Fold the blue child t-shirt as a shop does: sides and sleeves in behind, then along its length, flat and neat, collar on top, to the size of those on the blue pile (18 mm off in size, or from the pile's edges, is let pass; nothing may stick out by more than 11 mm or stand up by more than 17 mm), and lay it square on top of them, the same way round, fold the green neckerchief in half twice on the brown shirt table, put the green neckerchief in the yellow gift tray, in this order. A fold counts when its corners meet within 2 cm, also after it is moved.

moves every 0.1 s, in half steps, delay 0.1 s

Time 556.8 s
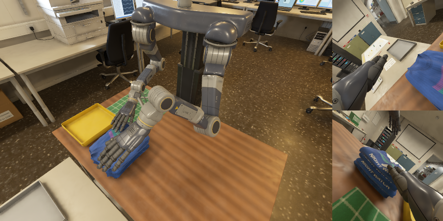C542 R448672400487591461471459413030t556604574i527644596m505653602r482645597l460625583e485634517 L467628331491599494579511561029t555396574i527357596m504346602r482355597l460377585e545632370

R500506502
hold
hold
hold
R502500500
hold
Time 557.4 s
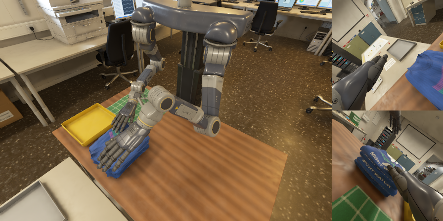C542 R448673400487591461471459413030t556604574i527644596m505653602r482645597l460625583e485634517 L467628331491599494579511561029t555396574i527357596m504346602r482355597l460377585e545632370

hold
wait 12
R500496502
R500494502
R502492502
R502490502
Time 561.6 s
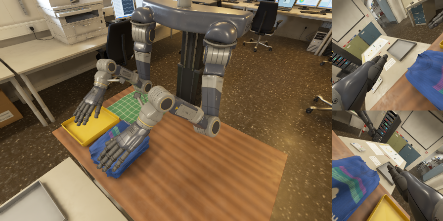C542 R417634384494598484464482408030t556604574i527644596m505653602r482645597l460625583e461644459 L467628331491599494579511561029t555396574i527357596m504346602r482355597l460377585e545632370

R451470474509502497500
R459474479507502497500
R466478483504502499500
R478484488502502498500
R487490494502502500500
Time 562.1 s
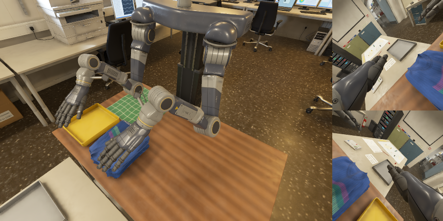C542 R407628379496599490462489408030t556604574i527644596m505653602r482645597l460625583e451637446 L467628331491599494579511561029t555396574i527357596m504346602r482355597l460377585e545632370

hold
R500498500
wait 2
Li500500501
Lt511508504i499504506m500502502r500501501
Lt523533520i497515515m500511510r501506506l501501501
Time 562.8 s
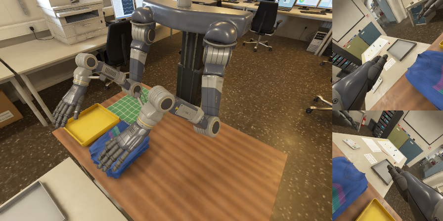C542 R406628378496599490462489408030t556604574i527644596m505653602r482645597l460625583e451636445 L467628331491599494579511561030t556396574i527356597m504346602r482355597l460377585e545632370

Lt514563538i495524520m500527518r503516514l504504505
Lt479585544i495531520m500537518r504524518l507510511
Lt441585530m500531513r504528517l509512512
Lt450555512i499514507m500519506l508513511
Lt466528499m500510502r501513505
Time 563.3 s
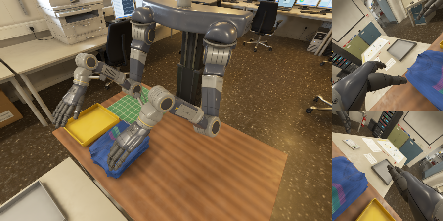C542 R406628378496599490462489408030t556604574i527644596m505653602r482645597l460625583e451636445 L467628331491599494579511560091t537495626i521391623m504387625r487384619l469388597e545632370

Lt488510497m500505500l502505504
Lt494504498
Rt505497502i499497504m500499501 Lt498502499
Rt520476515i498489512m500491508r501497504l501499501
Rt518446533i496480518m500478516r502488511l503495506
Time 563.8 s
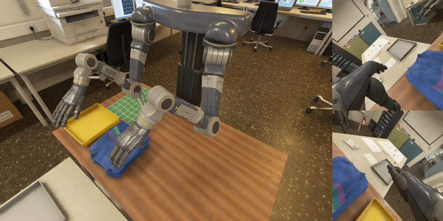C542 R406628378496599490462489408030t559602576i526642599m505652603r482645598l460624583e451636445 L467628331491599494579511561096t515512623i521394624m504394626r487393621l472396602e545632370

Rt492420545i496472521m499465519r504478516l506491510
Rt448410535i497473516m499466514r504470518l509485514
Rt443436517i498482509r503481510l509484513
Rt464463501m500489502r502486506
Rt488485497r501492503l503495504
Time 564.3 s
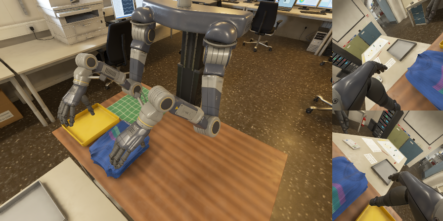C542 R406628378496599490462489408096t525496626i521605624m504610625r487614619l470607600e451636445 L467628331491599494579511561096t515512623i521394624m504394626r487393621l472395602e545632370

Rt493495498
B497500500
B487500500
B473500499
B459500499
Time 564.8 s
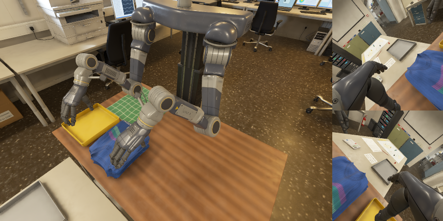C542 R407629380496599491462490408096t515488623i521603625m504607625r488607621l472604602e454636450 L468629333492599494579510561096t515512623i521394624m504394626r487393621l472395602e549632374

B449500499
B443500499
B442500499
B446499499
B455499500
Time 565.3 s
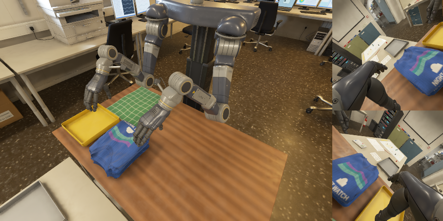C542 R426627405496599490461489408096t515488623i521603625m504607625r488607621l472604602e472636474 L487627358491599493579511560096t515512623i521394624m504394626r487393621l472395602e567632398

B467500500
B481500500
B492499499
B493493500
B485484500
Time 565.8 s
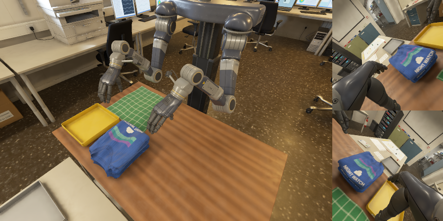C542 R433628415496599490461489408096t515488623i521604625m504607625r488607621l472604602e478636483 L494628368491599494579511560096t515512623i521394624m504394626r487393621l472395602e572632407

B474475499
B466468498
B460462498
B456458499
B455456499
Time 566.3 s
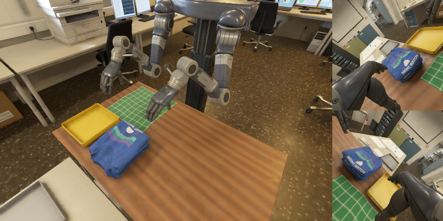C542 R431627439495599490461489409096t515488623i521604625m504607625r488607621l472604602e476636509 L491627392491599494580511560096t515512623i521394624m504394626r487393621l472395602e569632433

B456457499
B459460498
B464466498
B471472499
B479480500
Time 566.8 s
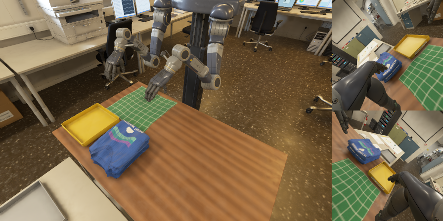C542 R427628471496599490460489409096t515488623i521604625m504607625r488607621l472604602e473636538 L487627423491599493580511559096t515512623i521394624m504394626r487393621l472395602e566632462

B488489500
hold
hold
hold
hold
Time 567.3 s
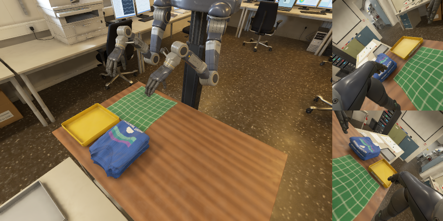C542 R427628475496599491461490409096t515488623i521604625m504607625r488607621l472604602e473636542 L487628427491599494580511559096t515512623i521394624m504394626r487393621l472395602e566632466

hold
hold
hold
hold
hold
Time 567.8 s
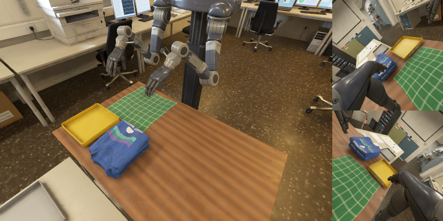C542 R427628476496599490460489409096t515488623i521604625m504607625r488607621l472604602e473636543 L487628428491599494580511559096t515512623i521394624m504394626r487393621l472395602e566632466

hold
hold
hold
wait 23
R500500500t500503501i500499500m500496500r500497500l500498501 L500500500t500497501i500503501m500503500r500503500l500502501
R498502498t500506502i500496501m500495500r500496500 L498502498500498502500t500494502i500504501m500504500r500505500l500503502
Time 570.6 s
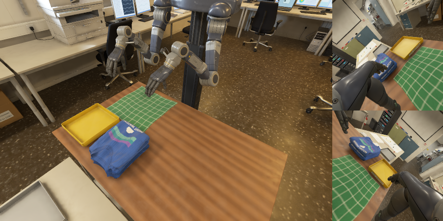C542 R426628476496599490460489409096t515489623i521603625m504606625r488606622l472603603e473636543 L487628428491599494580511559096t515512623i521395625m504395625r487394622l472396602e566632466

R495504491498502502500m500495500r500495500l500498501 L495504495498496502500i500504501m500505500r500505500
R494504487496504501500t500506501i500503499m500500501r500495500l500497502 L491506491498496502500t500494501i500501500m500499500r500506500l500504502
R492508485496506501500t500509502i500502500m500500501l500497502 L488508488498494502500t500490502i500503501m500501500l501504502
R489510480496506501500t500503500i500500499m500495500r500495500 L486510484497492504500t499496500i500505500m500505500r500505500
R488512476495506503500t500502499i500495499m500490499r500495500l500497502 L483512481497492506500t499498499m500504500r500505500
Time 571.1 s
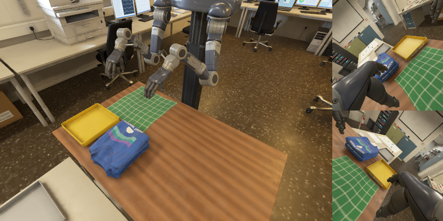C542 R424630471494599488457487411086t515499626i521598626m504601626r488599621l472599605e473636542 L484630424490599492576513563085t515501626i521402626m504399625r487402621l472401605e565633466

R486514473495508503500t500503499m500490500r500495500l500496502 L483514479495492505500i500506499m500507500r500505500l500504502
R486516473493508503500t500501499m500495500r500495500 L481514479495490505500t500498500r500505500l500502501
R484516471493508503500t500504500i500496500m500495500r500495500l500495502 L481516479495490505500t500495500i500504500m500508500r500505500l500505502
R485518469493508503500t500504500i500496500m500495500r500495500 L479520476495490505500i500505500m500505500r500505500
R485520469493508505500t500505500i500496500m500495500r500495500l500493502 L479520476495490505500t500493500i500506500m500505500r500505500l500507502
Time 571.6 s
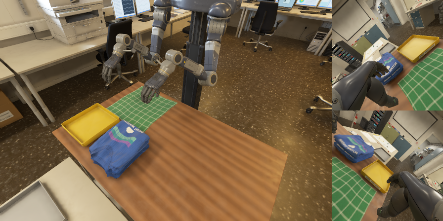C542 R420635463491598483451481415072t515503625i521591626m504589625r488590621l472593608e474636542 L478635418486598487570519569072t515497625i521409625m504409625r487411621l473407608e564633468

R485522469493508505500t500504500i500496500m500495500r500495500l500493501 L479520476493490505500t500496500i500505500m500505500r500505500l500507501
R485522469493508505500t500507500i500492500m500495500r499495500l500493501 L479520476493490505500t500496500i500505500m500505500r500505500l500508501
R484520471493508505500t500504500i500496500m500495500r499495500l500495500 L479522478493490505500t500497500i500505500m500505500r500505500
R486522472493506505500t500507500i500496500m500495500r500495500l500495500 L481522477493490507500t500493500i500505500m500505500r500505500l500506500
R486524473493506505500t500504500i500496500m500495500r500495500l500496500 L483524481493492507500t500496500i500505500m500505500r500505500
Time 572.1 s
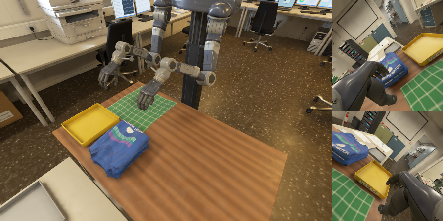C542 R415640455486597479446475419059t515510625i521584626m504583625r487583621l472583609e475636542 L473640411484597480563526573060t515491625i521417625m504416625r488418621l472417609e562634469

R487524478493506505500t500507500i500491500m500495500r500495500l500495500 L485524481495492505500t500493500i500505500m500505500r500505500l500505500
R489524482493506505500t500504500i500495500m500495500r500495500l500496500 L486524484495492503500t500496500i500505500m500505500r500505500l500504500
R492524485493504505500t500507500i500495500m500495500r500495500l500495500 L488522488493494505500t500493500i500505500m500505500r500505500l500505500
R494524489493502505500t500504500i500495500m500495500r500495500l500495500 L491524493493496505500t500496500i500505500m500505500r500505500l500505500
R495522493495502503500t500507500i500494500m500495500r500495500l500495500 L495524495495498503500t500493500i500505500m500505500r500505500l500505500
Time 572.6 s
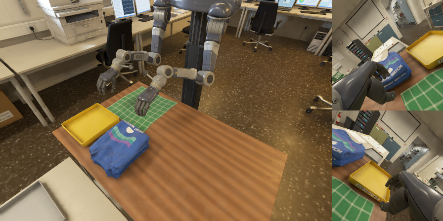C542 R412648448480594473444467424040t515519625i520575626m504574625r487575621l472575609e476637542 L468648406480594474556533576041t515482625i521426625m504424626r488426621l472426609e560635471

R497526495495502503500t500504500i501494500m500495500r500495500l500495500 L497526495495500503500i500505500m500505500r500505500l500505500
R498528498495500503500t500505500i501494500m500495500r500495500l500495500 L498528498495500503500t500495500i500505500m500505500r500505500l500505500
R500534500495500503500t500505500i500494500m500495500r500495500l500495500 L500534500495500503500t500495500i500505500m500505500r500505500l500504500
R498534500495500503500t500505500m500495500r500495500 L500536500495500503500t500495500i500505500m500505500r500504500l500503500
R500538500495500503500t500502500m500499500 L500538500495500505500t500498500i500501500m500501500
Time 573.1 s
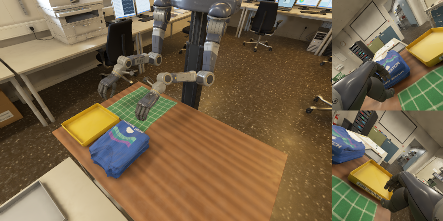C542 R411657447478593470445463426024t515526625i521565626m504566626r487567621l472567609e478639545 L467657405478593470555538574026t515474625i521434625m504432626r488434621l472432609e562637475

R500538500495500505500t500507498i500496499m500498499 L500538500495500505500t500493498i500503499m500502499
R500538500495500503500t499502500i500499500m500499500 L500536500495500503500t500498500i500501500m500503500e505504505
R500534500495500503500 L500534500496500501500t500494499i500503500m500502500
R500528502 L500528500t501490497i500505499m500503499
R502522502 L500522502498500502500t500501500i500500501m500501500
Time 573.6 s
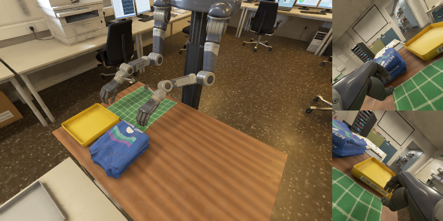C542 R411666446475591467446458427020t515529625i521564625m504564625r487565621l472567609e479640548 L467666404475591467554541573017t515468624i521437625m504435625r488435621l472433609e563639477

R500518502 L502518502i500498500
R500516500 L502516502
R502512500 L502512502i500499500
R502512502 L502512500
R502512502 L502512500
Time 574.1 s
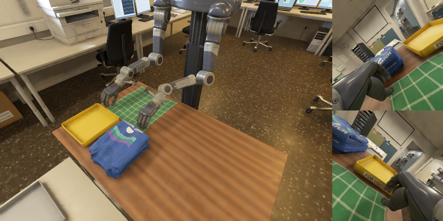C542 R411671446475591467446458427020t515529625i521564626m504564625r487565621l472567609e479641548 L467671404475591466554542573019t515470624i521436625m504436625r488435621l472433609e563639479

R500510502 L500510502
R500508502 L500506502
R502506502 L502506500
hold
R502504502 L502502502
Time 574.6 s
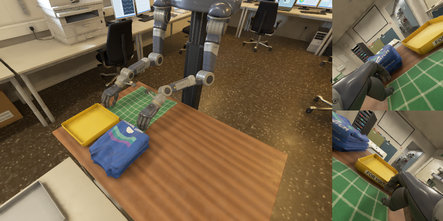C542 R411673446475591466446458427019t514530624i521564626m504564625r487565621l472567609e479641548 L467673404475591466554542572019t515470624i521436625m504436625r488435621l472433609e563639479

Rt501499500
hold
R500502500t501498500 Lt500502501
Lt500503501
Rt501497500i500501500 Lm500499500
Lt500504501
R502502502t501496501i500501500m500501500r500501500l501501500 Lt500505501i500499500r500499500l500499500
R503500505 L504502503
R505500505t501494501i500501500m500502500r500502500l500502500 L505502505502500498500t500506501i500498500m500498500r500498500l500498500
R505500505502500498500i500501500 L505500507t500507501r500499500
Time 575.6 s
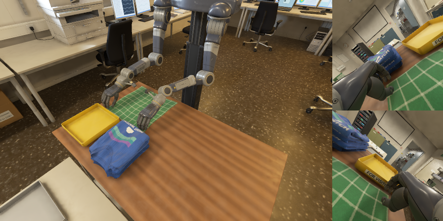C542 R411673447475591466446458427020t515530624i521565626m504565625r487566621l473568609e480641549 L467673404475591466554542573019t515469624i521435625m504435625r488434621l472432609e563640479

R507502507505500497500t500493501i500502500m500502500r500502500l500502500 L505500507505500497500t500509501i500498500m500498500r500498500l500498500
R507502507505500495500t500493501 L507502507507500495500t500509501
R507502507507500493500t500491501i500503500m500502500r500502500l500502500 L507502507507500495500t500510501i500498500m500498500r500498500l500498500
R505502507511500494500m500502500l500502500 L507502507509498493500t500510501
R505502507511500492500t500490501i500503500m500503500r500503500l500503500 L505504507512500490500t500511500i500497500m500497500r500498500l500497500
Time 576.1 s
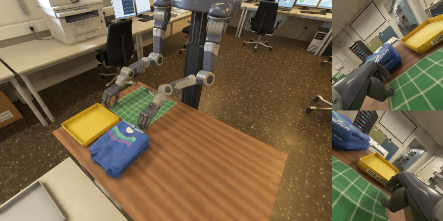C542 R412673448479593471444464425027t516526624i521568626m504568626r487568622l472570609e479640548 L468673406478593471555537575026t516474624i521432625m504432625r488431622l472430609e563639478

R505504507514500490500t499490501r500502500 L505504509514500488500t499510500i500498500r500498500
R505504507516500488500t499490501i500502500m500502500r500503500l500502500 L505506509516500488500t499510500i500498500m500497500r500497500l500497500
R505506507516500486500 L505506507516502488500
R505506507516500486500t499491500i500502500m500502500r500502500l500502500 L505506507516502486500t499508501i500498500m500498500r500498500l500498500
R503508507516500488500 L505506507516500486500
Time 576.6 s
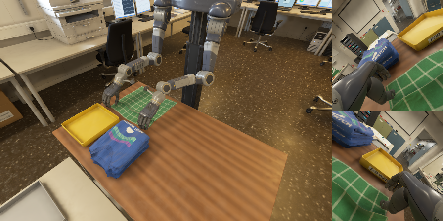C542 R413673450488598484441480422036t515520625i521571626m504571626r487572622l472573609e476638543 L470674407487598484558521579036t515480624i521429626m504428625r487428622l472426609e560636473

R503508505516500488500i500502500m500502500r500501500l500502500 L503506505516500488500i500498500m500499500r500499500l501498500
R503508505516500490500 L503508505514500488500r500499500
R501506506513500492500 L503506505512500490500t500503500
R501506506509500493500t500498501 L503506505509500493500t500502500
R501504504505500495500t500499501 L503504505507500495500
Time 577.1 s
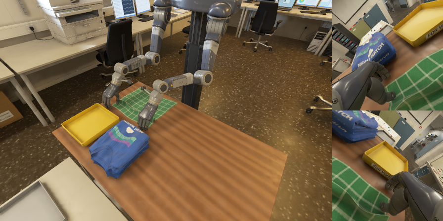C542 R414675451497600497440496420042t515516624i521573626m504573626r487573622l472575609e473634538 L471675408497600497560504580042t514484625i521427626m504427625r487427622l473424609e557632468

Rt500500501 Lt501500500
Rt500501500
Lt501499500
Rt500501500 Lt501499500
Rt501502500 Lt501498501
R502504502502500498500 L502502502502500498500
R502504502505500497500i500499500m500499500r500498500l500498500 Lt501496500i500501500m500501500r500501500l500502500
